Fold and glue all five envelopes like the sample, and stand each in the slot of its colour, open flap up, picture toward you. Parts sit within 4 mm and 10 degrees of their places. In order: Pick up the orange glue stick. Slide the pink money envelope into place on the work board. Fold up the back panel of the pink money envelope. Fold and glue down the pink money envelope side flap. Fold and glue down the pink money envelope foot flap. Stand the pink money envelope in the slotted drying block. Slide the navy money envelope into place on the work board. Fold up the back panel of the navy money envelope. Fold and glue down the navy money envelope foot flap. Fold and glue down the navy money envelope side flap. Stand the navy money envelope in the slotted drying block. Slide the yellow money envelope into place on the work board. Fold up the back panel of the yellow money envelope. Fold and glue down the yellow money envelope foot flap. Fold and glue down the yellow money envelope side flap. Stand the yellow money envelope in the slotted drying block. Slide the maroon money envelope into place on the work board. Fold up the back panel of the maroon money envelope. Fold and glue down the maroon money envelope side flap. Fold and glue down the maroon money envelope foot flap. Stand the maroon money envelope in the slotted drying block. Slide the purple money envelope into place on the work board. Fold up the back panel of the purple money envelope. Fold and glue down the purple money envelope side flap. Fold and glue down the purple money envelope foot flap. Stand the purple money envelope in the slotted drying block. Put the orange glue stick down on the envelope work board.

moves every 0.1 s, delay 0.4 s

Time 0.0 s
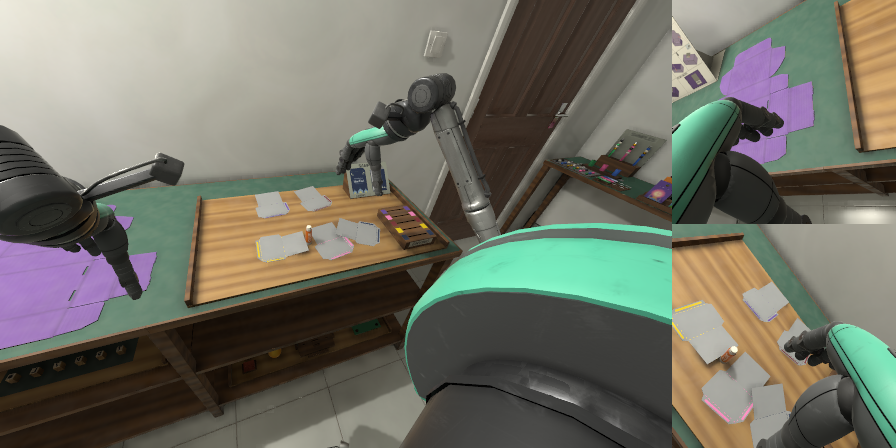C539 R518564373500600500432500573096t515488623i521606624m504606625r487607622l472604602e578575315 L426574311500600500569500428096t515512623i521394624m504394625r487393622l472396602e397546224 E457534

hold
R500503500 L500503500e501510502
R499510500e499510501 L500511500e503529505
R499519501e498519502 L500520500499500499500e505546508
R499526501499500499500e498525501 L499526501e505553508
R499529501e497529500 L500529501e506553508
R500524500e497527501 L500524501e505545508
R501519499e497524502 L500520500e504540508
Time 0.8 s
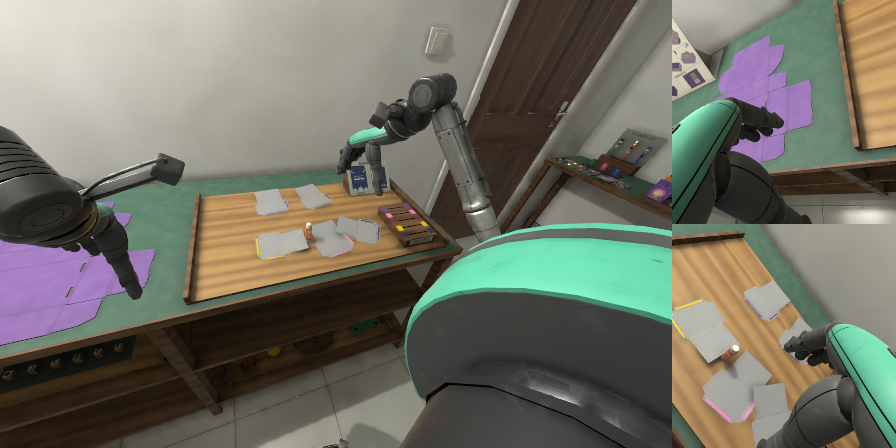C539 R519564373500600500432500573096t515488623i521606624m504606625r487607622l472604602e578574315 L427575310500600500569500427096t515512623i521394624m504394625r487393622l472396602e398549224 E457534

R501517499e498523503 L500517499e503537509
R500518500e497524504 L501517499e505540510
R500514500500500501500e497522506 L501513500e507540513
R501506499501500501500e498515506 L501506500501500501500e508531512
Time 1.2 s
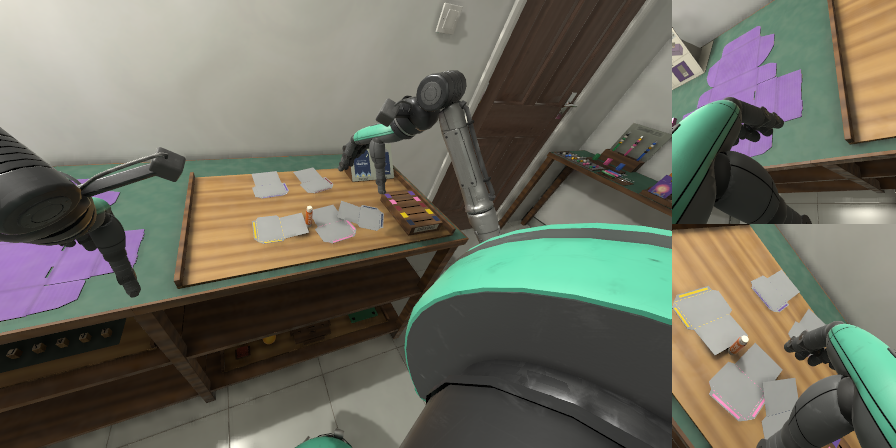C541 R523565369501600499432501573096t515488623i521606624m504606625r487607622l472604602e581575311 L430575307501600499569499427096t515512623i521394624m504394625r487393622l472396602e404560224 E457534

R501499499e499506504 L501499499e506515507
hold
hold
hold
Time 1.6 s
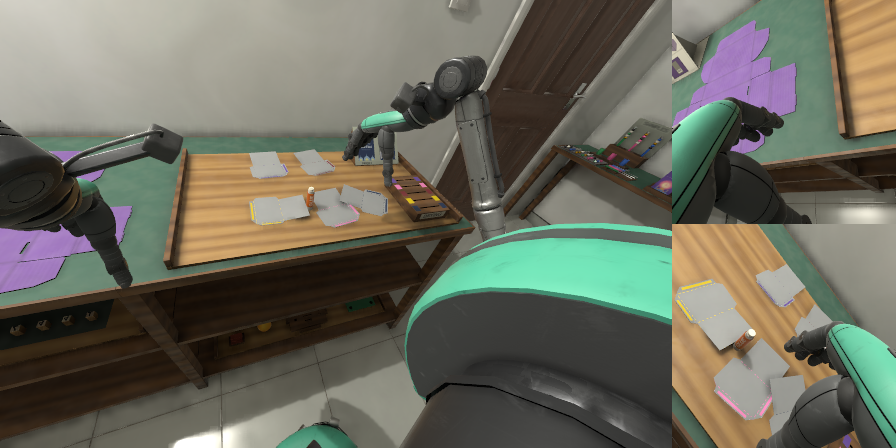C543 R527561365500600500432500574096t515488623i521606624m504606625r487607622l472604602e583574308 L434571304501600500568499427096t515512623i521394624m504394625r487393622l472396602e409565225 E457534

R500501500
E509499
E532498
E564496
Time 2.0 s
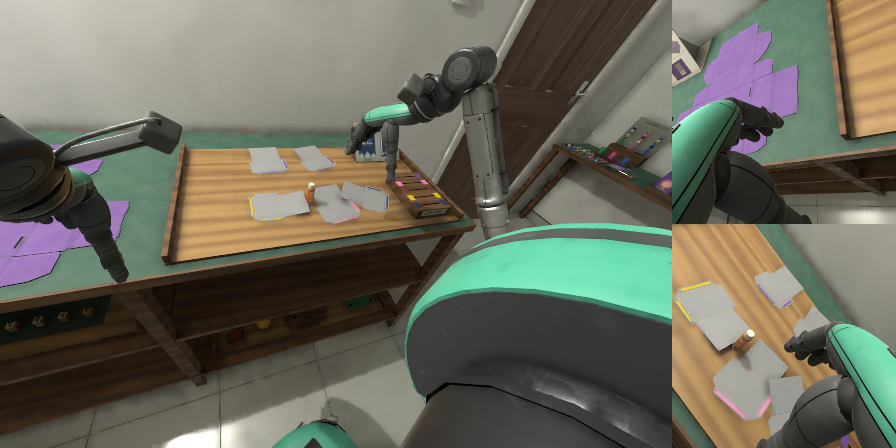C543 R528559365500600501432500574096t515488623i521606624m504606625r487607622l472604602e583574309 L435569303499600501568501427096t515512623i521394624m504394625r487393622l472396602e411568227 E457534

E598493
E625491
E642490
E645490
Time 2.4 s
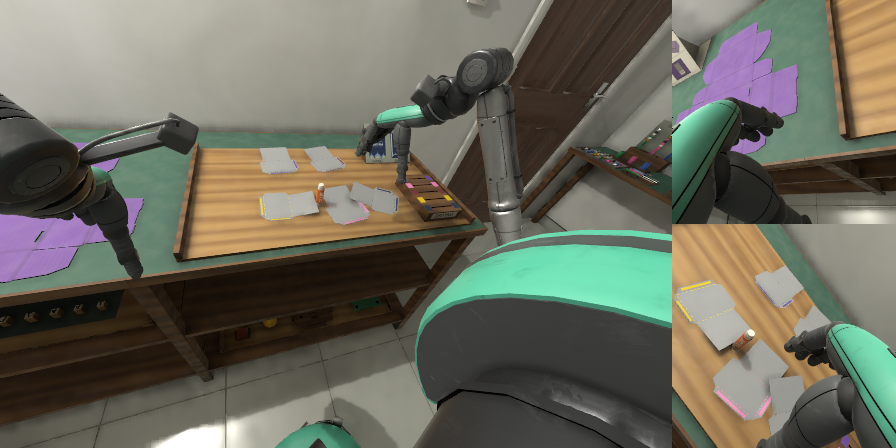C543 R537559362500600500437500578096t515488623i521606624m504606625r487607622l472604602e589574303 L440569307500600500563501423096t515512623i521394624m504394625r487393622l472396602e411568232 E460533

E634491
E609493
E575495
hold
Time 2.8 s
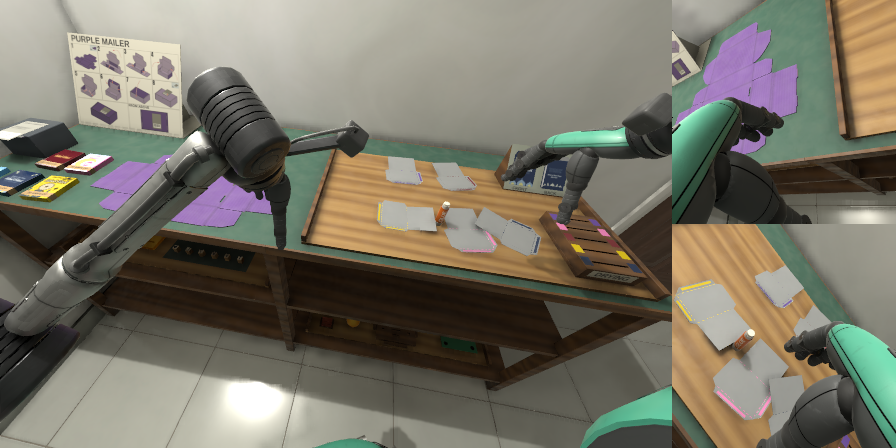C545 R597559327500600500483500599096t515488623i521606624m504606625r487607622l472604602e614573250 L486569326500600501517501402096t515512623i521394624m504394625r487393622l472396602e424567274 E490531

hold
hold
hold
hold
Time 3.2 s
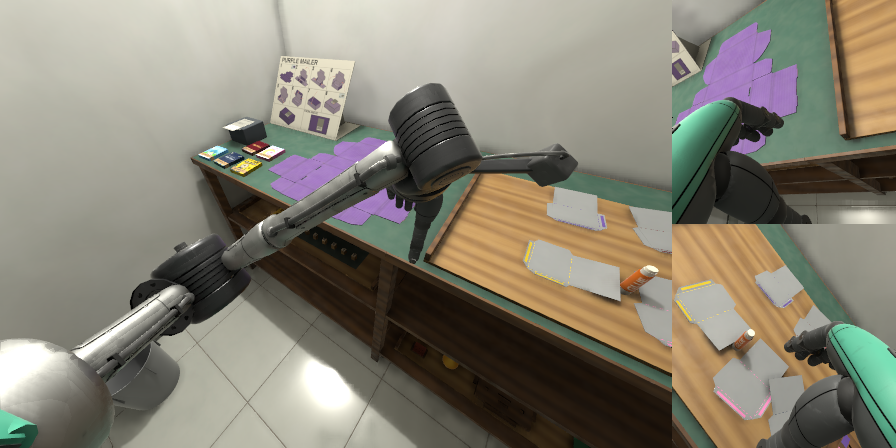C543 R630559275500600500527500596096t515488623i521606624m504606625r487607622l472604602e612574199 L529569322500600501474501403096t515512623i521394624m504394625r487393622l472396602e451568301 E516529

R500500500
hold
B500497496
B501489484
B502476467
B502465451
B501456440
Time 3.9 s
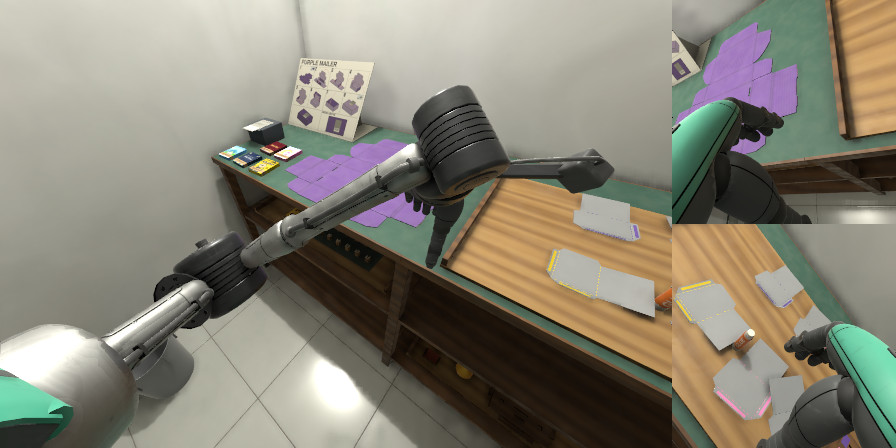C542 R632559271500600500530500595096t515488623i521606624m504606625r487607622l472604602e611574195 L532570321500600501470501404096t515512623i521394624m504394625r487393622l472396602e454568303 E518529

L503500498500500501500 B501452434
B501452433
L499499499 B501456437
B502462446
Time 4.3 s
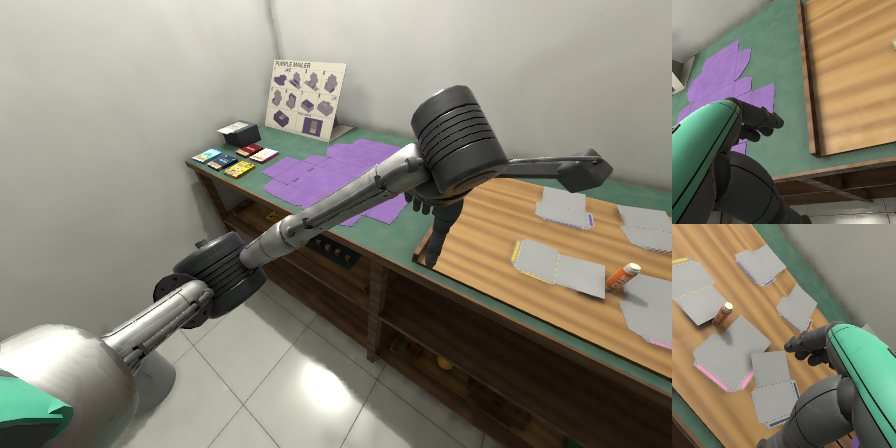C542 R632559271501600500530500595096t515488623i521606624m504606625r487607622l472604602e612574194 L532570321501600500471501404096t515512623i521394624m504394625r487393622l472396602e455568303 E518529

B502472460
B501484477
hold
hold
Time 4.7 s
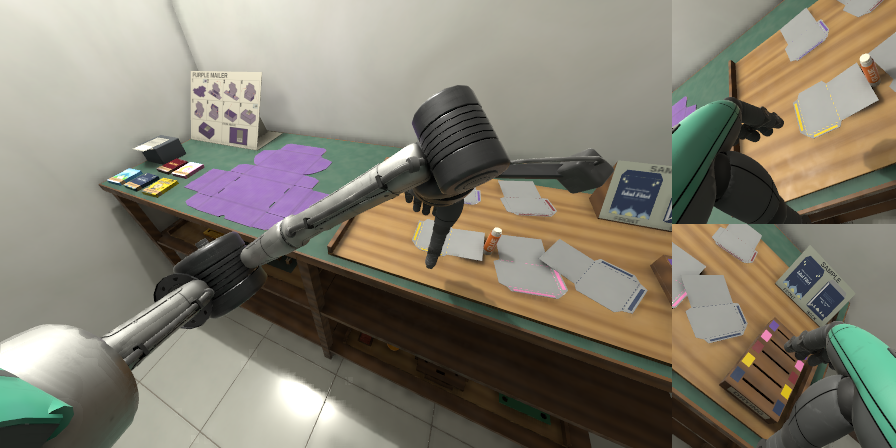C542 R631560271500600500530500595096t515488623i521606624m504606625r487607622l472604602e610574195 L532570321500600500470500404096t515512623i521394624m504394625r487393622l472396602e453568303 E518529

hold
hold
hold
hold
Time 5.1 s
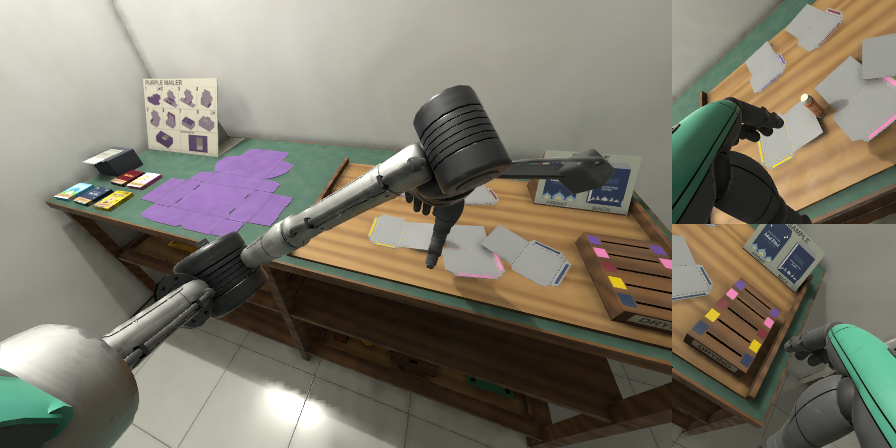C542 R631560271500600500530500595096t515488623i521606624m504606625r487607622l472604602e610574195 L532570321499600500470500404096t515512623i521394624m504394625r487393622l472396602e453568303 E518529

hold
hold
hold
hold
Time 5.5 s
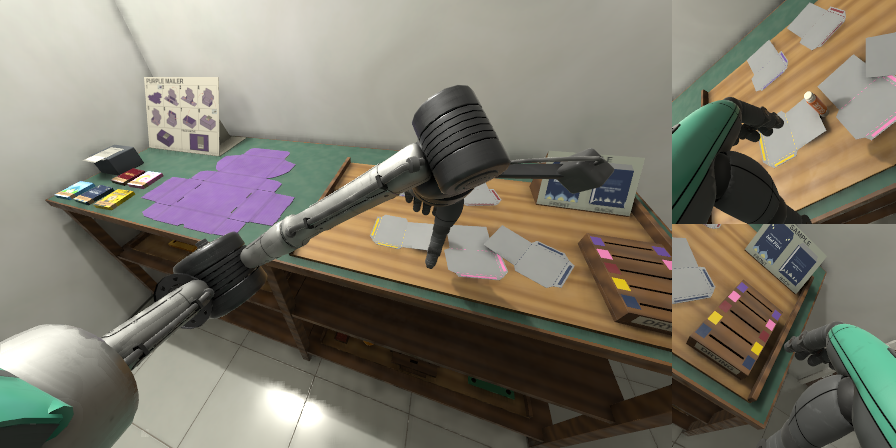C542 R631560271500600500530500595096t515488623i521606624m504606625r487607622l472604602e611574195 L532570321500600500470500404096t515512623i521394624m504394625r487393622l472396602e453568303 E518529

hold
L499501501499500500500
L497504503497499499500e495499501
L495508505494498498500e489498503
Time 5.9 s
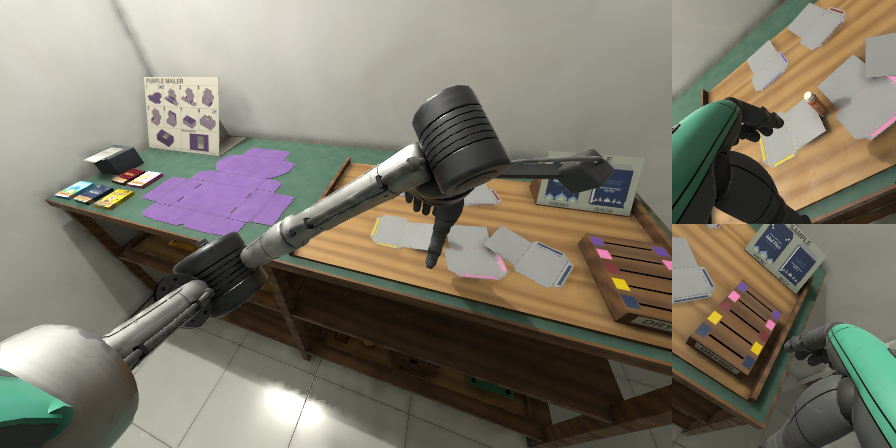C542 R632559271500600500530500595096t515488623i521606624m504606625r487607622l472604602e611574195 L532570321500600500470500404096t515512623i521394624m504394625r487393622l472396602e454568303 E518529

L492512508490496497500e483496504
L488515510485494495500e477495503
L484516512482492494500e471494503
L480515512479489492500e467492503
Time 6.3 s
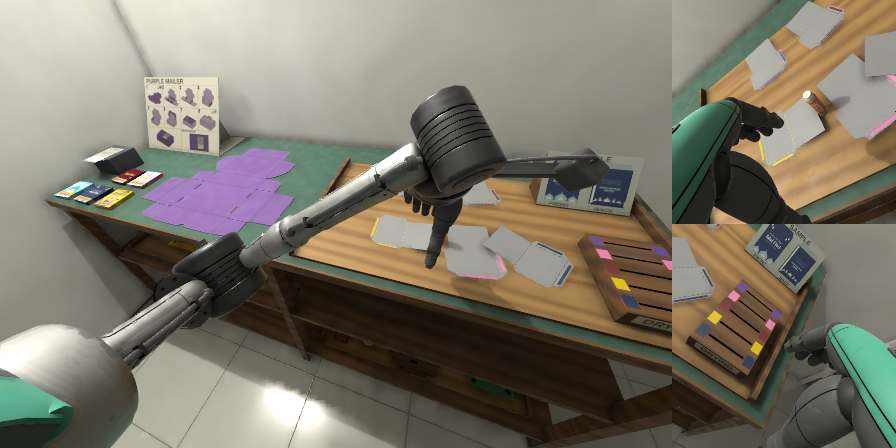C542 R632559271500600500530500595096t515488623i521606624m504606625r487607622l472604602e611574195 L532570321500600498471499404096t515512623i521394624m504394625r487393622l472396602e453568303 E518529

L478512513476486489500e463491501
L476506513473483487500e460489499
L473499514471479485500e458486497
L472491516471476484500e458485494
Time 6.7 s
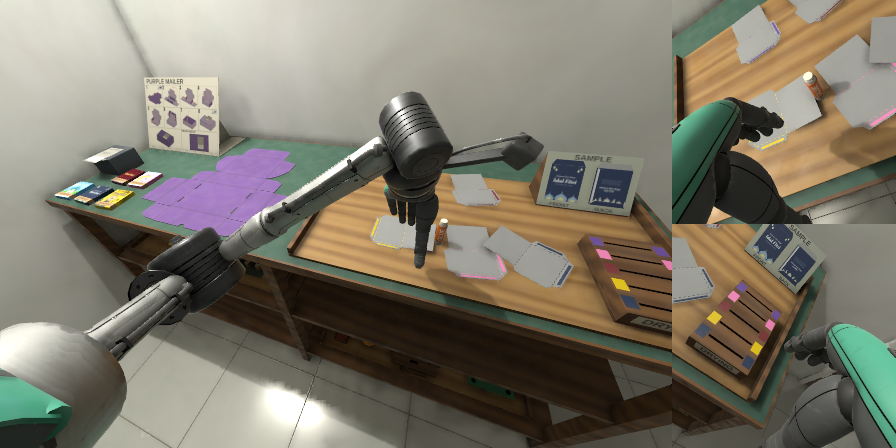C542 R632559271500600500530500595096t515488623i521606624m504606625r487607622l472604602e611574195 L527577325508597479478481404096t515512623i521394624m504394625r487393622l472396602e443566305 E518529

L472482518471474483500e459484492
L472475520472473482500e461484489
L471470523473473481500e463485487
L471465525475475481500e467484486
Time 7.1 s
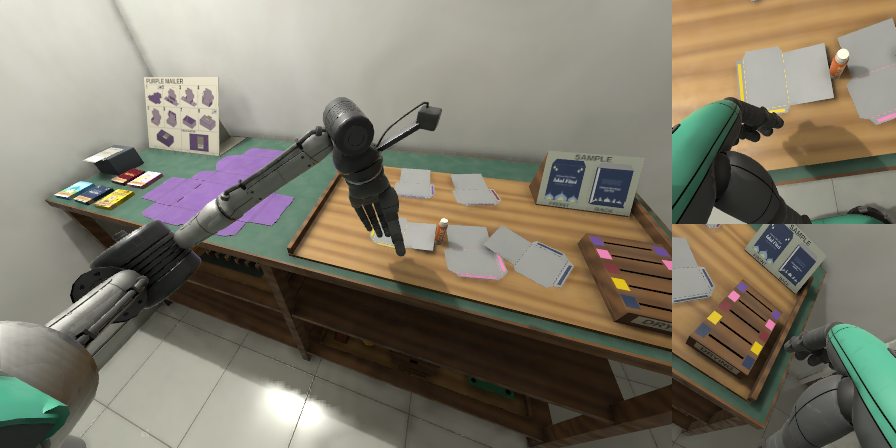C542 R632559271500600500530500595096t515488623i521606624m504606625r487607622l472604602e611574195 L518579329533579449494448415096t515512623i521394624m504394625r487393622l472396602e427562304 E518529

L471465524478477483500e472486487
L473465523481479484500e476487487
L476470520484483486500e480490488
L480476515488487489500e486492491
